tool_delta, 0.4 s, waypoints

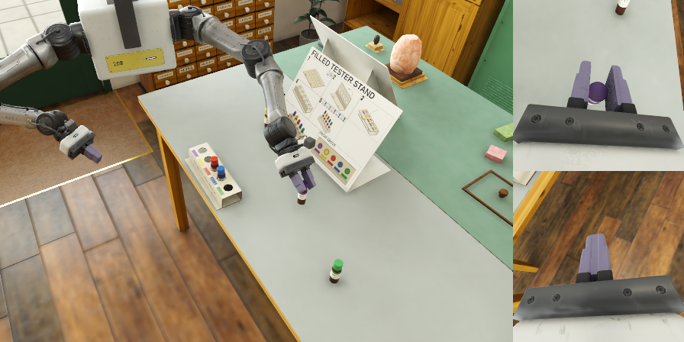R -497 922 951, 78 48 -40, -45 0 -89, 0. L 150 874 790, 42 50 -76, -88 0 -48, 22. Base. Camera 986, 1 72 70, 100 -1 0

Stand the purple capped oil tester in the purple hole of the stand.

R500500500500499500500 L508529430500500500478 B500500500
